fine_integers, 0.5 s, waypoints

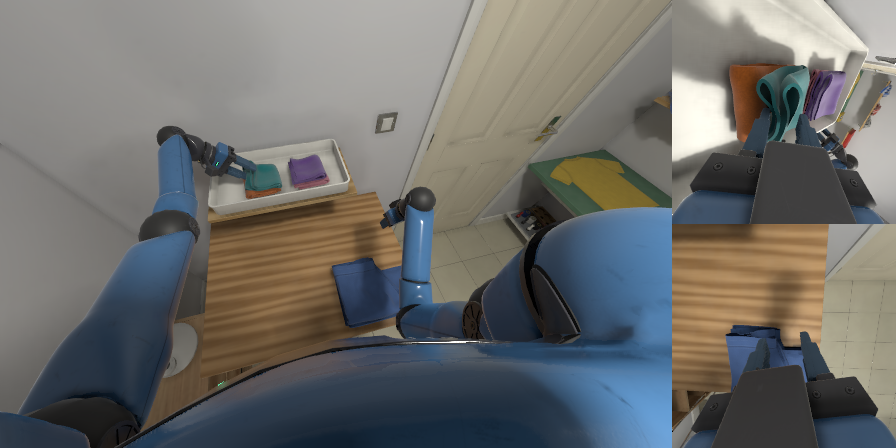R 491 -327 1063, 34 6 -94, 18 -98 0, 45. L 741 129 1193, 5 -68 -73, 1 -73 68, 38. Base. Camera 99 -18 1749, 53 -14 -84, -26 -97 0
49130,-32669,106262,-30523,-2698,-5411,4537,74102,12874,119259,23880,284,519,3836,0,0,0

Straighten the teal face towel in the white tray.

49111,-32660,106277,-30524,-2699,-5415,4537,72459,18827,125598,24924,665,1873,4236,0,7,2
